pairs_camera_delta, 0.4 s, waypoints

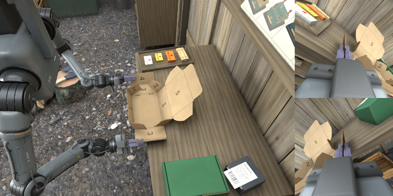R -28 215 1056, 99 -12 4, 12 98 -17, 6. L -83 -126 1345, 99 -12 5, 8 34 -94, 6. Base. Camera 989, -5 -65 -76

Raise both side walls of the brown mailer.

R: position x=-2 y=-25 z=+10 rotation rx=-33.8 ry=+4.2 rz=-1.5 grip=-6 | L: position x=+3 y=+15 z=-24 rotation rx=+33.3 ry=-3.9 rz=+1.9 grip=-6
